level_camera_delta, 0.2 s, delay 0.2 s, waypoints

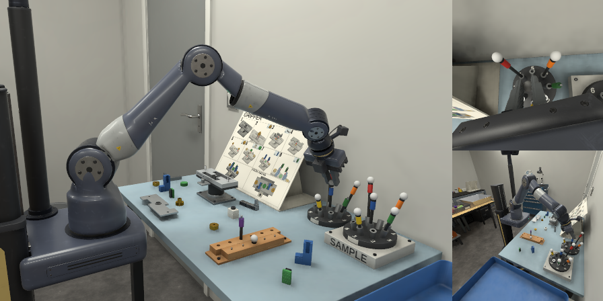R 326 356 1090, 39 83 40, 72 -1 -69, 17. Base. Camera 480, 0 24 97, 100 -2 0

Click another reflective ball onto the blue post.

R500511500501500501483 B500500500
